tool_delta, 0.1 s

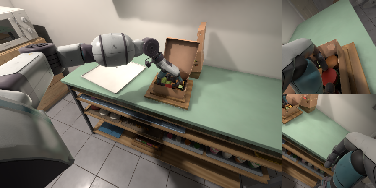R 433 247 7, 0 100 1, 37 -1 93, 22, tips 21 36 153, 30 80 154, 6 79 154. L 157 475 555, 2 100 -2, -99 3 10, 22, tips 25 -29 133, 26 -86 135, 9 -56 79. Base. Head 44 44. Camera 539, 0 69 72, 100 0 0

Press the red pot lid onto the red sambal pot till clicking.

R500500500t500500500m500500500 L500500500500500500498t500499500i500501500m500500500 B500500500 E500500
